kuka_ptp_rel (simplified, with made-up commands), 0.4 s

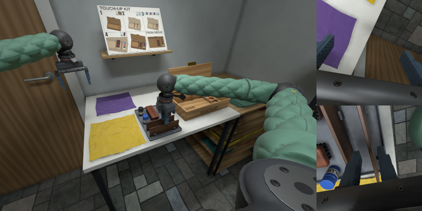R joints 76 78 -73 133 89 -94 -25, 547 -389 92, 1 0 -100, -98 19 -1, 27. L joints 101 14 -88 70 98 -97 57, 904 -66 247, 0 0 -100, 0 100 0, 110. Torso joints 541. Base. Head -35 32. Camera 135 -56 521, 69 -48 -54, -57 -82 0

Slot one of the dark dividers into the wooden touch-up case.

R: PTP_REL {A1 -0.17, A2 -0.02, A3 -4.20, A4 -0.08, A5 -2.95, A6 2.69, A7 0.04}
R: GRIP(23.0)
